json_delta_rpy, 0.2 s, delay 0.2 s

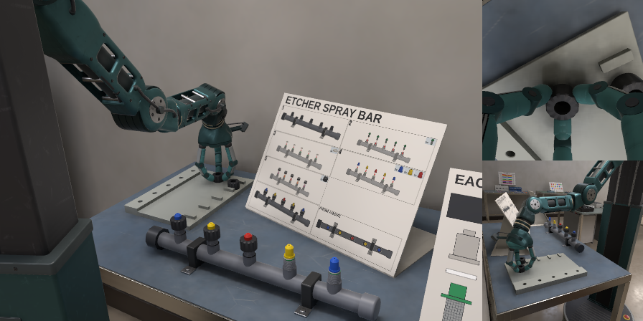R 597 -151 31, -1 0 -100, -99 -13 1, 25, tips 0 -21 151, 17 10 152, -19 11 151. Base. Camera -610 -416 556, 92 15 -37, 14 -99 -6

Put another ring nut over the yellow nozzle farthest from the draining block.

{"arm": {"position": {"x": -1.0, "y": -0.4, "z": 8.7}, "rotation": {"roll": 0.0, "pitch": 0.0, "yaw": 0.3}, "grip": 0.07, "index": {"index_x": 0.0, "index_y": 0.0, "index_z": 1.0}}}
